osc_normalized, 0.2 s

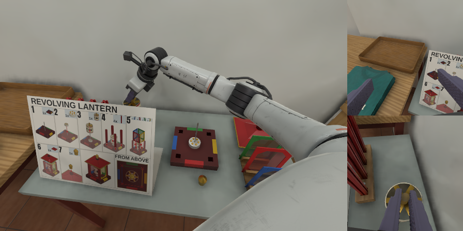R 707 -148 137, 48 34 -81, 58 -82 0, 15. L 470 333 411, 83 -17 -53, -18 -98 4, 128. Base. Head -30 44. Camera 141 -42 551, 62 -36 -69, -51 -86 0

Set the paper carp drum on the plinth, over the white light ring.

[-0.026, -0.016, 0.076, 0.000, 0.000, 0.000, 0.83, 0.000, 0.000, 0.000, 0.000, 0.000, 0.000, -1.00, 0.000, 0.000, 0.000, 0.000, 0.000]
